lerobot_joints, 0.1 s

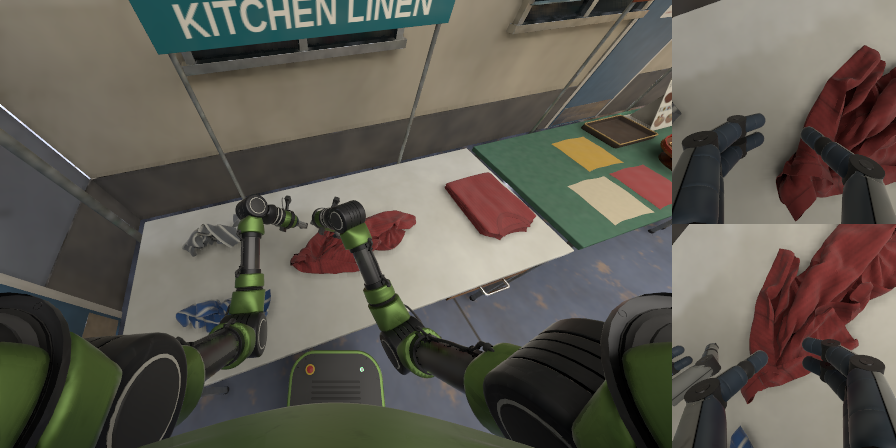R joints -27 11 110 17 -77 134, 552 26 965, 31 -5 -95, -35 -94 -6, 37, tips 0 -26 144, 12 28 146, -12 27 146. L joints 4 12 99 46 -96 77, 608 165 913, 41 -9 -91, -20 -98 1, 39, tips 0 27 144, 12 -28 146, -12 -29 146. Torso joints 648. Base. Head 0 55. Camera 106 1 1643, 57 0 -82, 0 -100 0
{"right_j1.pos": -27.1, "right_j2.pos": 10.9, "right_j3.pos": 110.2, "right_j4.pos": 17.3, "right_j5.pos": -77.4, "right_j6.pos": 134.2, "right_grip.pos": 29, "right_thumb_x.pos": 0.0, "right_thumb_y.pos": -26.4, "right_thumb_z.pos": 144.4, "right_index_x.pos": 11.5, "right_index_y.pos": 28.0, "right_index_z.pos": 145.8, "right_middle_x.pos": -11.5, "right_middle_y.pos": 27.3, "right_middle_z.pos": 145.9, "left_j1.pos": 4.2, "left_j2.pos": 12.0, "left_j3.pos": 98.6, "left_j4.pos": 45.7, "left_j5.pos": -96.4, "left_j6.pos": 76.5, "left_grip.pos": 31, "left_thumb_x.pos": 0.0, "left_thumb_y.pos": 27.3, "left_thumb_z.pos": 144.3, "left_index_x.pos": 11.5, "left_index_y.pos": -28.5, "left_index_z.pos": 145.6, "left_middle_x.pos": -11.5, "left_middle_y.pos": -29.1, "left_middle_z.pos": 145.9, "t1.pos": 648.1, "forward.pos": 0.0, "left.pos": 0.0, "turn_left.pos": 0.0, "pan.pos": 0.0, "tilt.pos": 55.0}

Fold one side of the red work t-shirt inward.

{"right_j1.pos": -29.0, "right_j2.pos": 8.3, "right_j3.pos": 108.1, "right_j4.pos": 14.6, "right_j5.pos": -74.0, "right_j6.pos": 144.7, "right_grip.pos": 37, "right_thumb_x.pos": 0.0, "right_thumb_y.pos": -32.4, "right_thumb_z.pos": 145.7, "right_index_x.pos": 11.5, "right_index_y.pos": 30.9, "right_index_z.pos": 146.3, "right_middle_x.pos": -11.5, "right_middle_y.pos": 31.0, "right_middle_z.pos": 146.4, "left_j1.pos": 0.5, "left_j2.pos": 17.0, "left_j3.pos": 89.8, "left_j4.pos": 44.4, "left_j5.pos": -97.1, "left_j6.pos": 77.6, "left_grip.pos": 36, "left_thumb_x.pos": 0.0, "left_thumb_y.pos": 32.0, "left_thumb_z.pos": 145.2, "left_index_x.pos": 11.5, "left_index_y.pos": -30.9, "left_index_z.pos": 146.5, "left_middle_x.pos": -11.5, "left_middle_y.pos": -30.7, "left_middle_z.pos": 146.9, "t1.pos": 648.1, "forward.pos": 0.0, "left.pos": -0.1, "turn_left.pos": 0.0, "pan.pos": 0.0, "tilt.pos": 54.8}
